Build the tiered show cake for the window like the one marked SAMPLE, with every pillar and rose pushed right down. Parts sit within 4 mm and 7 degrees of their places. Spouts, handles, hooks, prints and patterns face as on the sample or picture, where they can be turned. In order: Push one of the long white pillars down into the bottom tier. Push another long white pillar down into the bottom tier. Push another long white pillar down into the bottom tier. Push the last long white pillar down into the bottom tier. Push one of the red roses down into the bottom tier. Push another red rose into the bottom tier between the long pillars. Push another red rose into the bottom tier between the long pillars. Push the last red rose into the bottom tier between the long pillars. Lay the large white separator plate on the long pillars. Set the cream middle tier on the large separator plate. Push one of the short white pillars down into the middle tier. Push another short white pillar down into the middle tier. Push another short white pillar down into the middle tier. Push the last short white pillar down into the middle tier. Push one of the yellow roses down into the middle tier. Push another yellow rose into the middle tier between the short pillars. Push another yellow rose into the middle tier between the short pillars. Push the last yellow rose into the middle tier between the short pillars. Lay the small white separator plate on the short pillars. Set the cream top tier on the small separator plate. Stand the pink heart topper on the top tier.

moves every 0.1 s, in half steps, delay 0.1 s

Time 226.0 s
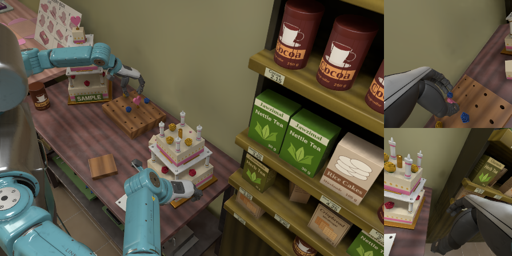C543 R497701394491596525595501530078t515500624i521593625m504593625e478648301 L445709533500600498415499447034t515478625i524429625m507428625e353669522

L456542587502478501500
L457544586502478501500
L459546580502480501500
L464548571503482499500
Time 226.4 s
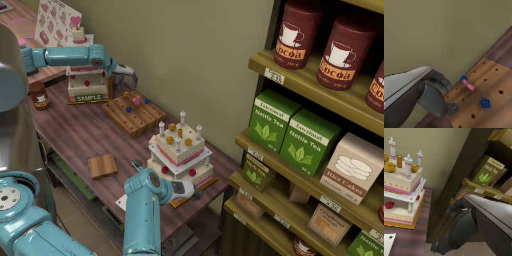C543 R497701394491596525595501530078t515500624i521593625m504593625e478648301 L435718551500600499425499434034t515478625i524429625m507428625e346666521

L476542551501488498500
L486536527500494500500
L495520511
L498508504
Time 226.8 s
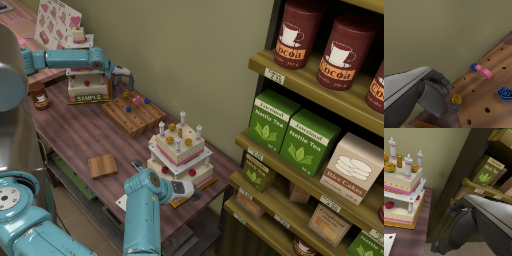C543 R497701394491596525595501530078t515500624i521593625m504593625e478648301 L431727560500600499430500429034t515478625i524429625m506428625e345668521

hold
hold
L501512498
L502522496
L501528498
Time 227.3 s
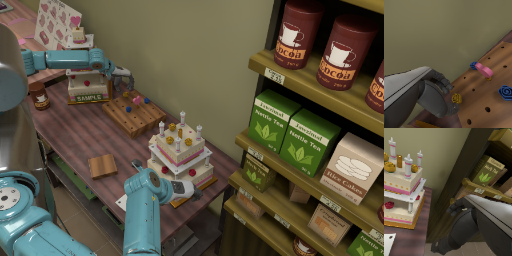C543 R497701394491596525595501530078t515500624i521593625m504593625e478648301 L431729561500600500430500429034t515478625i524429625m506428625e345669520

L502526501
L500518500
hold
hold
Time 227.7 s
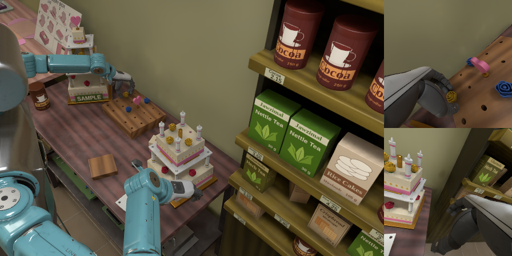C543 R497701394491596525595501530078t515500624i521593625m504593625e478648301 L431733560500600500430500429034t515478625i524429625m506428625e346671520

hold
Lt500494500i500505500m500504501
hold
Lt500494500i500505500m500504500
Lt500495500i500505500m500506500
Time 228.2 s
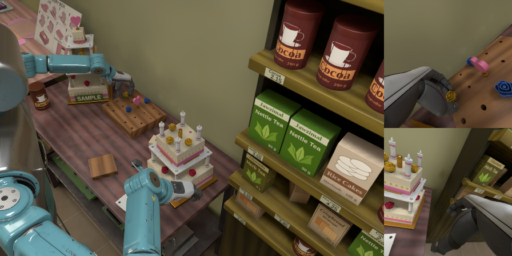C543 R497701394491596525595501530078t515500624i521593625m504593625e478648301 L431733560500600500430500429028t515474625i524432625m506431626e346671520

Lt500495500i500505500m500506500
Lt500495500i500505500m500505500
Lt500499500i500501500m500501500
Lt501490497i499504499m500504498
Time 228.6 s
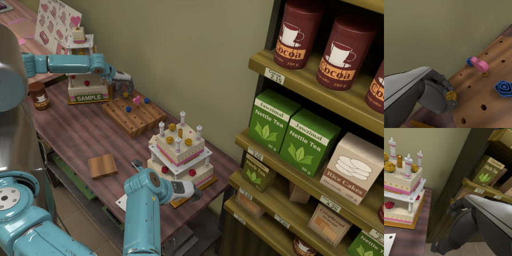C543 R497701394491596525595501530078t515500624i521593625m504593625e478648301 L431733560500600500430500429020t515471625i524437626m507436626e346671520

Lt502481494i498508497m499508496
Lt503475491i498512496m499512495
Lt502477492
Li498512496m500512495
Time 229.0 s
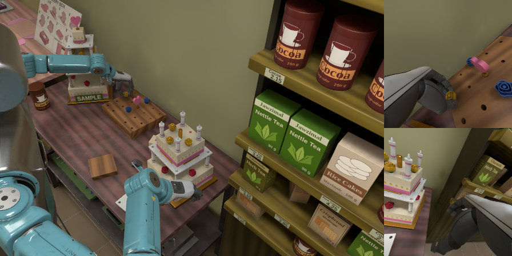C543 R497701394491596525595501530078t515500624i521593625m504593625e478648301 L431733560500600500430500429016t515469624i524437625m506437625e346671520

L500490500t502477492
L500474500i498512496
L503452499
L505434494
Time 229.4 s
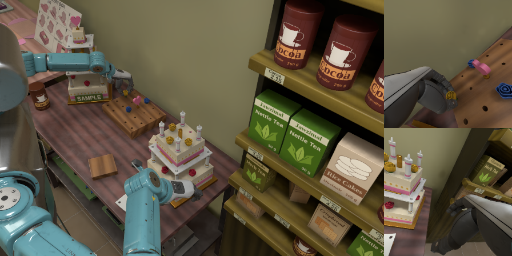C543 R497701394491596525595501530078t515500624i521593625m504593625e478648301 L431729560500600500430500429016t515469624i524437625m506437625e345670520

L518428478500504500500
L534434455500510500500
L549440435500516500500
L555446427500518500500e533504506
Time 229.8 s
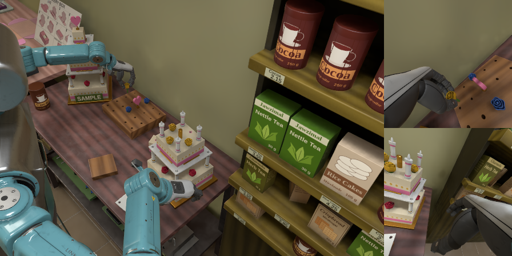C543 R497701394491596525595501530078t515500624i521593625m504593625e478648301 L436715554500600500426500432016t515469624i524437625m506437625e346666521

L556448425500518500500
L558448422500518500500
L558448422500520500500
L557450423499520502500
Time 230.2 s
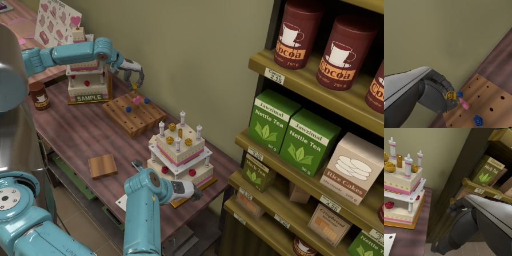C543 R497701394491596525595501530078t515500624i521593625m504593625e478648301 L450702535500600501417501445016t515469624i524437625m506437625e357669522

L557450423497518501500
L557448423498518499500
L557448423500518500500
L559448424500518500500
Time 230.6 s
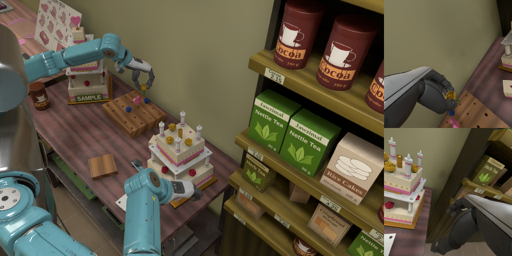C543 R497701394491596525595501530078t515500624i521593625m504593625e478648301 L460693521500600500411500455016t515469624i524437625m506437625e369670521

L559450424500518500500
L557448423498518499500
L558448422498520499500e579474477
L557448423500520500500
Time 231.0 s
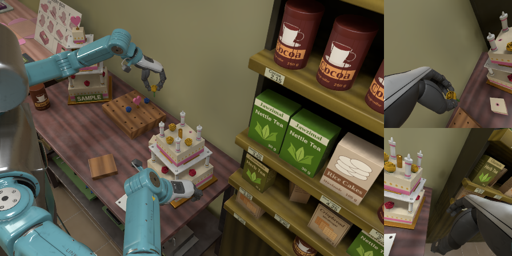C543 R497701394491596525595501530078t515500624i521593625m504593625e478648301 L474680503500600500405500469016t515469624i524437625m506437625e391667516

L557450423500518500500
L557450423501518498500
L557448423501518498500
L557448423500518500500
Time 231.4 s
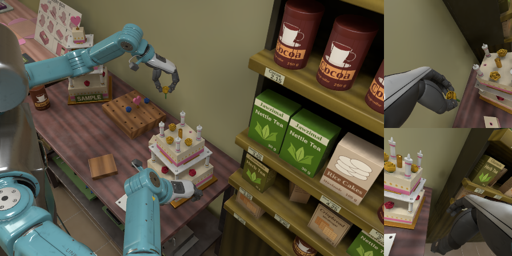C543 R497701394491596525595501530078t515500624i521593625m504593625e478648301 L485671488500600500402500481016t515469624i524437625m506437625e403662510

L557452423498518499500
L557460423498518499500
L553478426501518498500
L551498430501516498500
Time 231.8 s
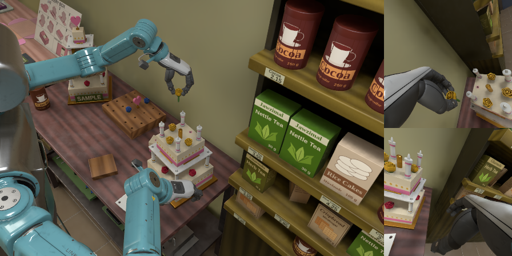C543 R497701394491596525595501530078t515500624i521593625m504593625e478648301 L498661470500600500400500496016t515469624i524437625m506437625e420652497

L544524439500514500500
L534548455500510500500
L521564472499506497500
L512568486499504497500
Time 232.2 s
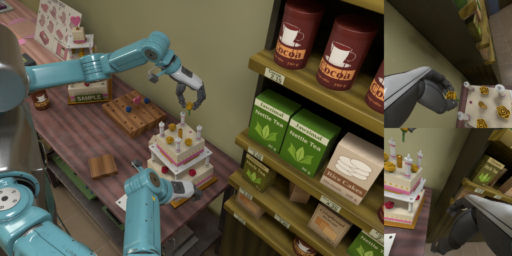C543 R497701394491596525595501530078t515500624i521593625m504593625e478648301 L505668460500600500400499503016t515469624i524437625m506437625e424653490

L505562494
L502550496500502500500e491522504
L501532498
L500514500
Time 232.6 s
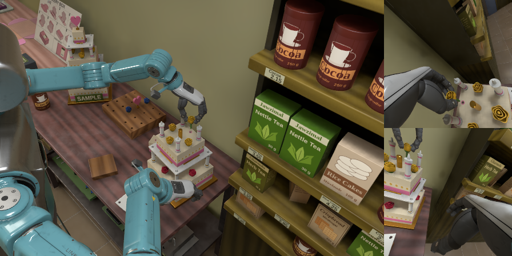C543 R497701394491596525595501530078t515500624i521593625m504593625e478648301 L506680459500600500400500505016t515469624i524437625m506437625e423661490

hold
hold
hold
L497506501498500499500
L497514501t501477492
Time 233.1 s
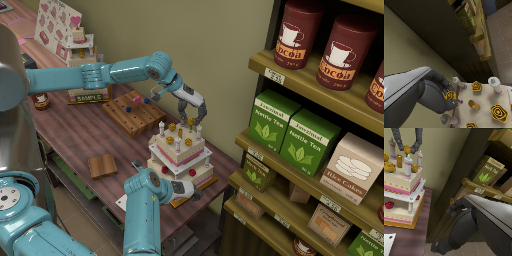C543 R497701394491596525595501530078t515500624i521593625m504593625e478648301 L506681459500600500400500505016t515469624i524437625m506437625e422661490

L497518501
L500518500
L500512500
hold
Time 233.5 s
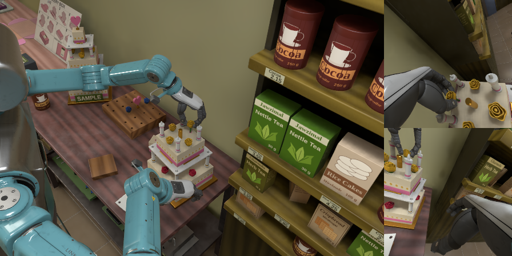C543 R497701394491596525595501530078t515500624i521593625m504593625e478648301 L506684459501600499400501505016t514469624i524438625m506437625e421664491

hold
hold
L500516500
L500530500
L500536500
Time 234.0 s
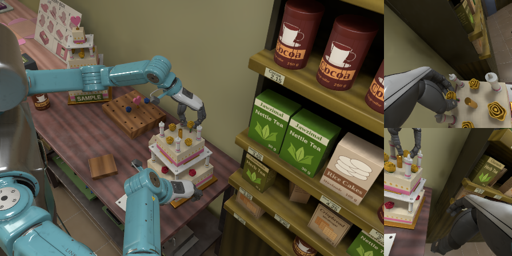C543 R497701394491596525595501530078t515500624i521593625m504593625e478648301 L506685459501600499400501505016t514469624i524438625m506437625e421665491

L500534500
L499524502
L499514502
L501508503
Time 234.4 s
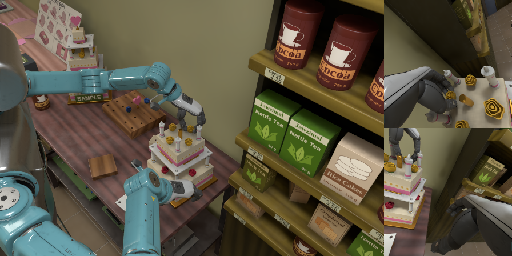C543 R497701394491596525595501530078t515500624i521593625m504593625e478648301 L506690459502600499400502505016t514469624i524438625m506437625e420667491

L499504502
L499504502
hold
hold
Lt501488496i499506498m500506498
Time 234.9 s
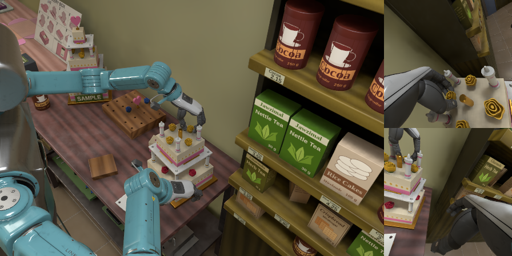C543 R497701394491596525595501530078t515500624i521593625m504593625e478648301 L506690459501600499400501505018t515470624i524437625m507436625e420667491

Lt501500500i500501500m500501500
Lt500501500i500499500m500499500
Lt500501500i500498500m500498500
Lt500502500i500498500m500498500
Lt500502500i500497500m500497500
Lt500508500i499491500m500491500
Lt500508500i499491500m500492500
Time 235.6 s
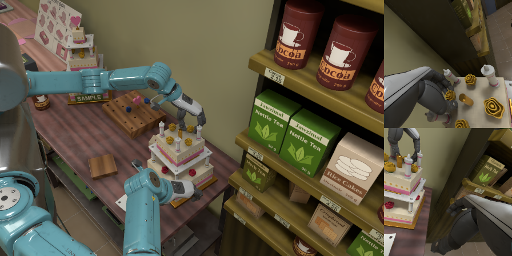C543 R497701394491596525595501530078t515500624i521593625m504593625e478648301 L506691459501600499400501505023t515472625i524434625m507434625e420667491

Li500494500
hold
hold
hold
L501492498
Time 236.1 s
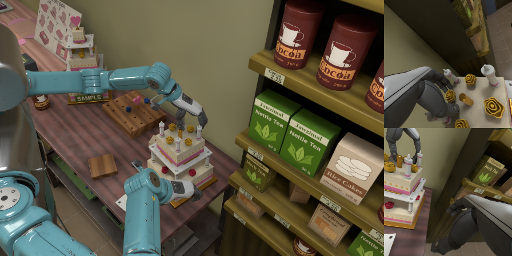C543 R497701394491596525595501530078t515500624i521593625m504593625e478648301 L506691459501600499400501505038t514480624i524427625m507426625e420667491

L501478498t501500500
L500458500
L500438500
L497424501498498499500
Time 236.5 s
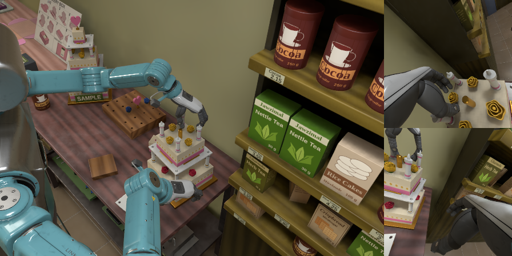C543 R497701394491596525595501530078t515500624i521593625m504593625e478648301 L506684459501600499400501505038t515480624i524427625m507426625e422663490

L495418502
L479432503498490499500
L455456504496480498500
L440478508494474499500
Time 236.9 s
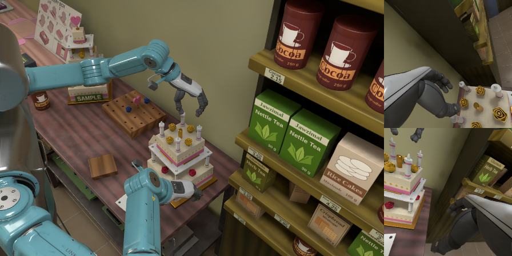C543 R497701394491596525595501530078t515500624i521593625m504593625e478648301 L504670459501600498400501502038t515480624i524427625m507426625e423657491

L436494508492472498500e471516535
L447498507494476499500
L463502506496484500500
L480500503498492499500
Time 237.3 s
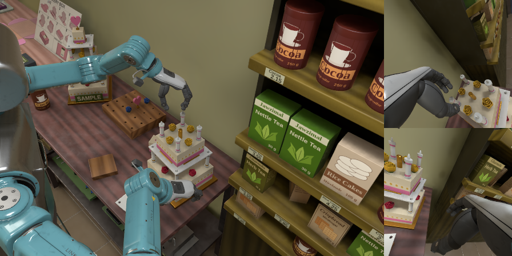C543 R497701394491596525595501530078t515500624i521593625m504593625e478648301 L492667460504600494402503483038t515480624i524427625m507426625e418660497

L491500500500496500500
hold
hold
hold
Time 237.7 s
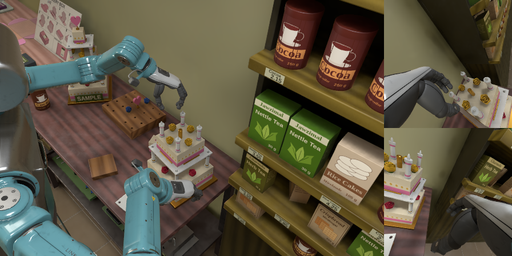C543 R497701394491596525595501530078t515500624i521593625m504593625e478648301 L489667461505600493402503478038t515480624i524427625m507426625e417661498

R500502500 L500502500
hold
Re497492501 L502504501e492496498
Re496484503 Le487490498
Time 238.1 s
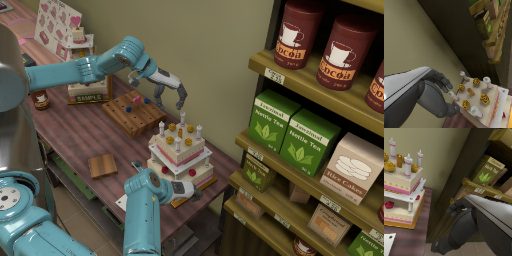C543 R497701394491596525595501530078t515500624i521593625m504593625e478648301 L489667461505600493402503479038t515480624i524427625m507426625e417661498

R500502500e494482504 Le484486496
R500504500e494482504 Le482486495
Re494478504 Le480482495
Re493474505 Le478480495
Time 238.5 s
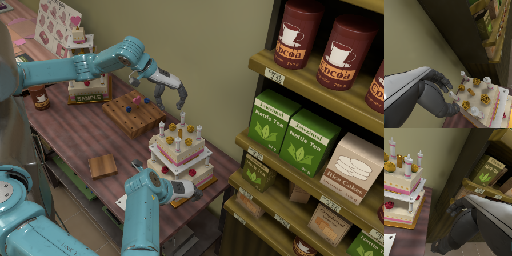C543 R497701394491596525595501530078t515500624i521593625m504593625e477645301 L489667461505600493402503479038t515480624i524427625m507426625e414658497

Re493472505 Le479478494
Re492472507 Le479478494
Re492474507 Le479478494
Re492474507 Le479476492
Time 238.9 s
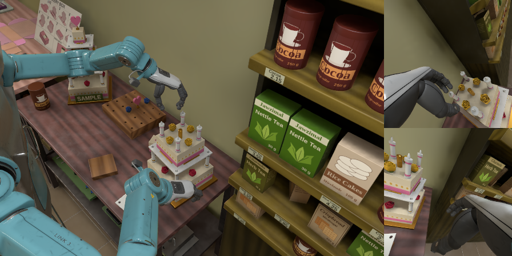C543 R497701394491596525595501530078t515500624i521593625m504593625e475639302 L489668461504600493402503479038t515480624i524427625m507426625e409653496

Re492474507 Le481476493
Re494476508 L498500499e483478494
R500500500e495480506 Le485480495
R500498500e495482506 Le488482494
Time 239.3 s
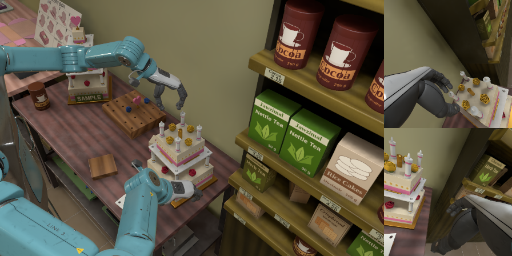C543 R497701394491596525595501530078t515500624i521593625m504593625e473632304 L489668460504600493402503479038t515480624i524427625m507426625e405647494

Re496486504 L500498500e489484495
R500498500 Le493488496
hold
hold
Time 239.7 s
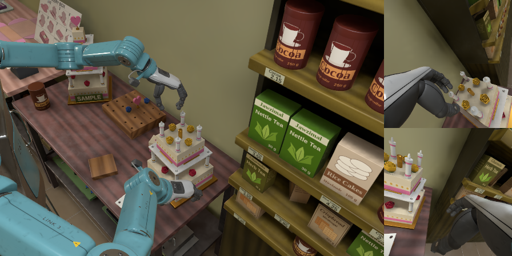C543 R497701394491596525595501530078t515500624i521593625m504593625e473630305 L489667460504600493402503479038t515480624i524427625m507426625e403645493

hold
hold
R494504504500496500500t500503500i500496500m500497500 L498480499t500503500i500497500m500497500
R487516509500490500500t500501500i500498500m500499500 L493464496498496499500t500509500i500491500m500492500
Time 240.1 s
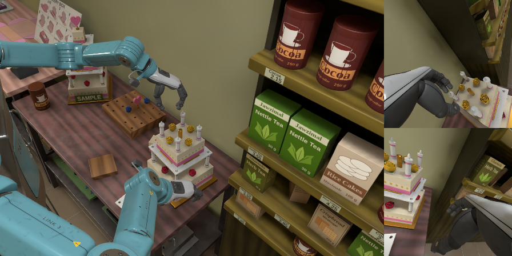C543 R497702394491596525595501531077t515501624i521592625m504593625e473630305 L489666460505600493402503479039t515480624i524426626m507426625e403644493

R476532517500482500500t500501500 L473466482496486498500t500514500i500486500m500487500
R465544525500476500500i500499500 L452482467494476499500t500514500i500487500m500487500
R456552529500470500500t500501500i500498500m500499500 L438508459492468498500t500509500
R452558532502466501500t500502500i500499500m500498500 L433530455491464495500
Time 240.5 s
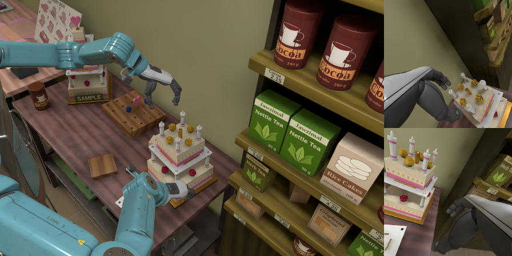C543 R491709398487596523590501543074t515502624i521590625m504592625e473633307 L482662456507599491406503466065t515493625i524413626m507413626e403644494

R452558532503466499500t500501500i500498500m500499500e503526530 L430546453491462495500
R452558532503466499500t500501500 L430554453490464497500
R455556531500468500500t500501500i500500501m500499500 L433562455490466497500
R460552527500474500500i500501500 L437570457492468498500
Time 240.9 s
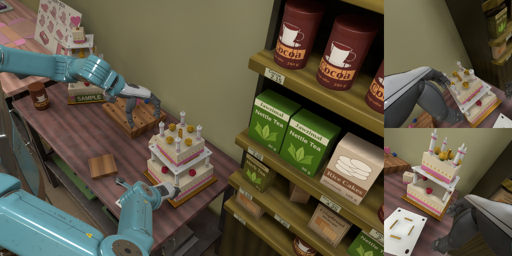C543 R480723405481596520574501567071t515503624i521588625m504590625e474641316 L466674445514598486420503440070t515496625i524411626m507411625e397658488

R473544518500482500500 L444574460492470498500e474552471
R487534507 L448578465494472499500e469548473
R496518503500498500500 L455582470494476499500e464548473
L460586473494480499500e459546475
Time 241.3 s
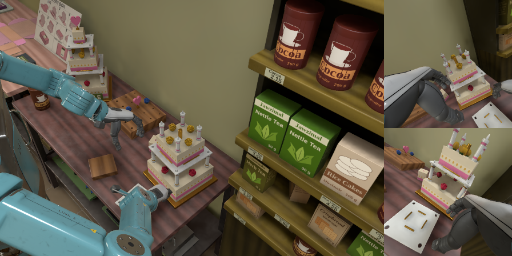C543 R476730408480596518569501573071t515504624i521589625m504590625e473645319 L456688438518597484433501426070t515496625i524411626m507411625e392666484

L466590478496484498500e459540479
L473590482498486499500e460534482
L479592487498490499500e462528483
L485590490498492499500e465524485
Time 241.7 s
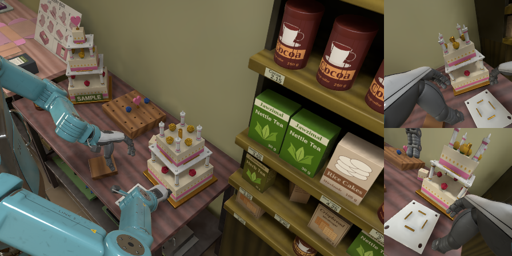C543 R476730408480596518569501573071t515504624i521589625m504590625e473645319 L449707433521596484442499418070t515496625i524411626m507411625e384675479

L488588494498494499500e471520487
L492582494498496499500e477516488
L496568498e483510489
L498550499e488508492
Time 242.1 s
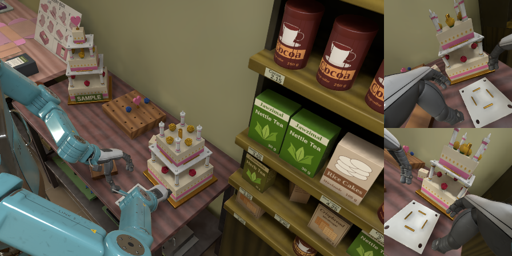C543 R476730408480596518569501573071t515504624i521589625m504590625e473645319 L447725432522596484445498416070t515496625i524411626m507411625e377680476

R500502500 L500528500e496504496
L500510500
hold
hold
R500516500 L500516500
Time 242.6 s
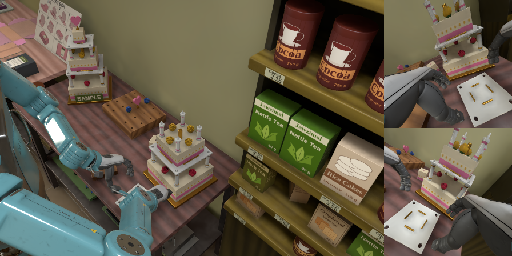C543 R476730408480596518569501573071t515504624i521589625m504590625e473645319 L447730432522596484445498416070t515496625i524411626m507411625e376681475

R500532500 L499534497
R500550500502498501500 L499550497
R497556501 L502556496500498500500
R495546502 L504546496
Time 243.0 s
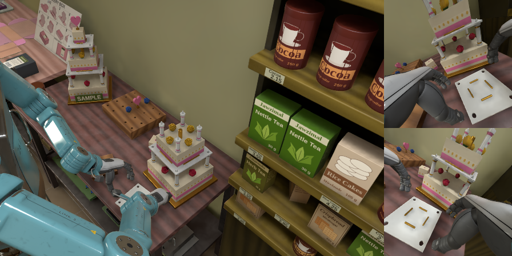C543 R476737408479596518568501573071t515504624i521589625m504590625e471649321 L447737431522596484445498416070t515496625i524411626m507411625e375682473

R493528505 L506528492e508502488
R490512511 L511512492
R488504510 L512504490
R490500506t500501500 L508500493
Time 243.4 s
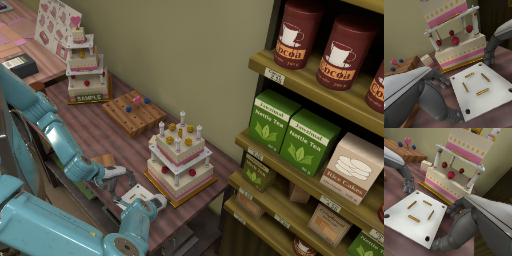C543 R474743409479596519568501573071t515504624i521589625m504590625e469655323 L448744430522596484446498416070t515496625i524411626m507411625e376683470

hold
hold
R496488504t503503500i501497500m500497500e507490504 L504488497t503498500i501502500m500503500
R494474504t502501500i501498500m500499500e512480499 L502472496t503499500i501500500m500501500
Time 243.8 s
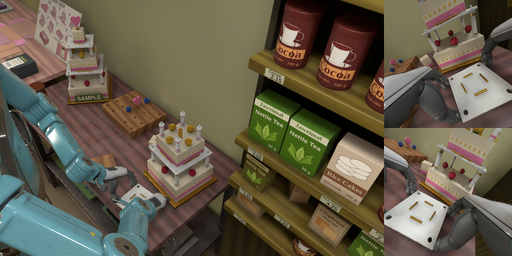C543 R474743409479596519568501573070t513504624i520590625m504590625e469655323 L449744430522596484446498416070t513495624i523411626m507411625e377683469

R496454503 L504452497
R496436503t502502501i501497501 L504434497t502499500i500501500
R498422504 L504420500e513488518
R497414505 L506414501e520486519
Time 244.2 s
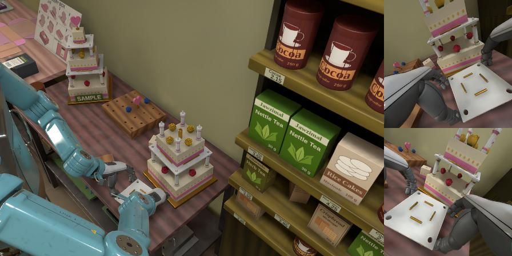C543 R474733410480596519568500573069t512505624i520589625m504588625e473647320 L449733429522596484446498416068t513494624i523411625m507412625e378681472

R499410506 L508410502500502500500e521484515
R501406507500500500500 L510404503e525484513
R503404508 L511402505e530480511
R505404512499500502500 L512404506500502500500e534478508
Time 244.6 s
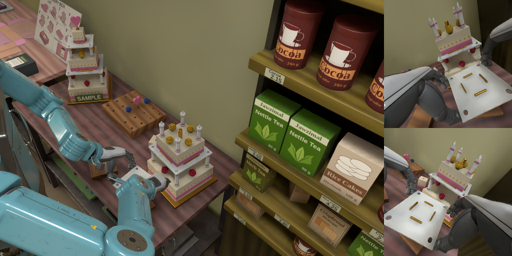C543 R475716410480596519569500573068t512505625i520589626m504588625e476638318 L450717430522596484446498416068t512494624i522411625m507412625e381678474

R509404513499502502500 L517404511e536476509
R511408514 L520406514498504499500e538474508
R511420514 L520420514e536474509
R512432517502502501500 L521432513500504500500e547450526
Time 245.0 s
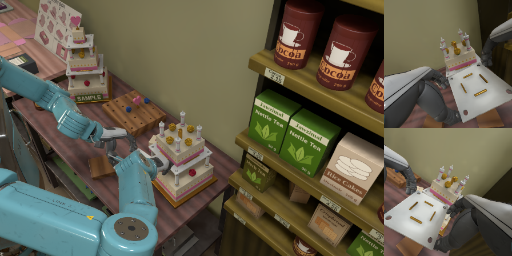C543 R478695413480596519570500571068t512505625i520589626m504589625e479623317 L453695433522596483444498417068t512494624i522411625m507412625e390672477

R512440517 L520438514e559422548
R518434522500502500500 L527432523500504500500e553414549
R527426531499504502500 L537426532500506500500e539430538
R538424540499506502500 L550424543500506500500e526444529
